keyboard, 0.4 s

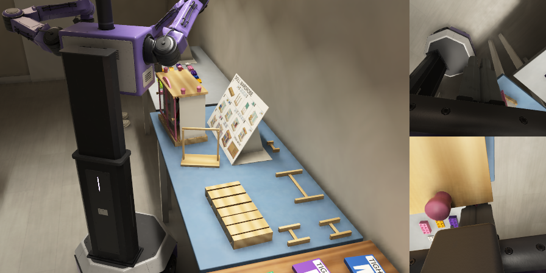R -233 721 1942, 1 100 1, -94 1 -34, 4. L -588 612 2032, 0 100 0, 71 0 71, 5. Base. Camera 962, 0 49 87, 100 -1 0

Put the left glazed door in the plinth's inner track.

R> f1 z10 L> z3
